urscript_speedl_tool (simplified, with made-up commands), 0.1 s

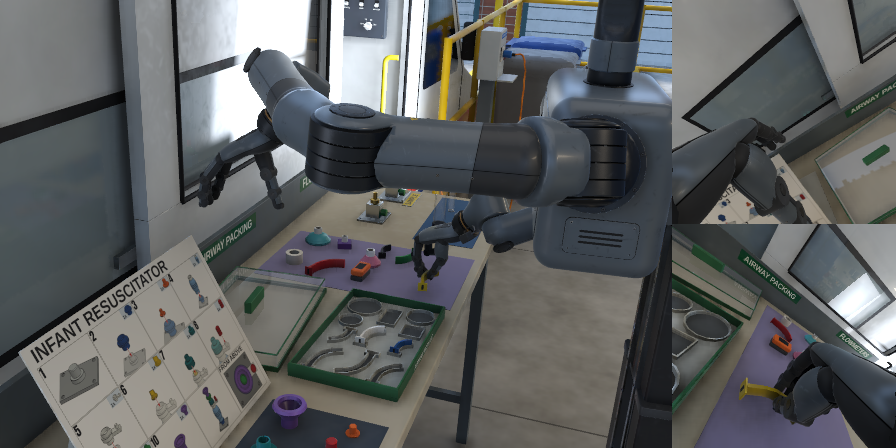R 225 725 1570, -10 99 8, -82 -13 55, 3, tips 16 36 123, 24 55 125, 6 55 125, -13 40 58. L -142 443 1235, 0 100 0, 97 0 -23, 96, tips 17 13 122, 29 -106 123, 6 -107 125, -18 -107 121. Camera 1624, 1 37 93, 100 -3 0

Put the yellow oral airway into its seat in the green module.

right: speedl(in_tool([0.220, 0.013, -0.032, -0.01, -0.01, 0.16]), a=5)
right: rq_move(255)
right: set_thumb([0.000, 0.000, 0.000])
right: set_index([0.000, 0.000, 0.000])
right: set_middle([0.000, 0.000, 0.000])
right: set_ring([0.000, 0.010, -0.004])
left: speedl(in_tool([0.000, 0.000, 0.000, 0.00, 0.00, 0.00]), a=5)
left: rq_move(0)
left: set_thumb([0.000, 0.000, 0.000])
left: set_index([0.000, 0.000, 0.000])
left: set_middle([0.000, 0.000, 0.000])
left: set_ring([0.000, 0.000, 0.000])
